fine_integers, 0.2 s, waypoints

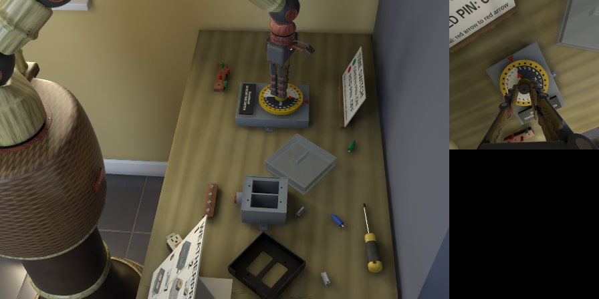R 635 419 954, 0 0 -100, -40 -91 0, 26. Base. Camera 699 -813 2055, -13 66 -74, 99 14 -5
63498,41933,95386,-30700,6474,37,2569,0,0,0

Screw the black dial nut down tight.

63460,41876,95466,-28232,13714,29,1688,5,1,-1
